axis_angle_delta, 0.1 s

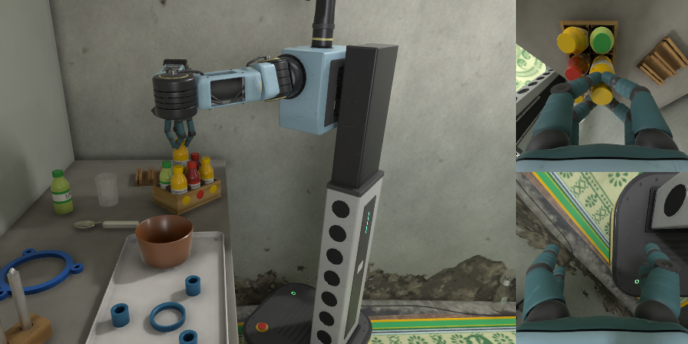R -9 -257 431, -25 0 -97, 0 100 0, 112, tips 19 -66 131, 19 66 131, -19 66 131, -19 -66 131. L 368 286 988, 0 -1 -100, 100 -10 0, 0, tips 19 6 130, 19 -7 131, -19 -8 131, -19 8 131. Base. Camera -468 1078 1359, 52 -77 -38, -82 -57 3

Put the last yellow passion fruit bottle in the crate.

right thumb: 0.0 0.0 0.0; index: 0.0 0.0 0.0; middle: 0.0 0.0 0.0; ring: 0.0 0.0 0.0
left position: 0.0 0.0 -3.1; rotation: -0.60 -0.79 0.10 0.1; thumb: -0.1 -0.4 -0.2; index: 0.0 0.7 -0.3; middle: 0.0 0.8 -0.4; ring: 0.0 -0.9 -0.4
base: 0.0 0.0 0.0
